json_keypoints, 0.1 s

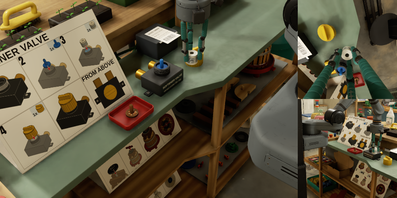R 523 -153 102, 0 0 -100, -93 -36 0, 35. Base. Camera -39 615 712, 55 -54 -64, -74 -67 -6
{"arm": {"points": [523.1, -153.4, 221.9, 548.8, -143.2, 101.8, 497.1, -163.1, 101.9]}, "base": [0.0, 0.0, 0.000]}

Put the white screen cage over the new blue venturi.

{"arm": {"points": [549.8, -120.9, 252.9, 558.8, -115.9, 132.9, 540.4, -125.5, 132.9]}, "base": [0.0, -0.1, 0.000]}
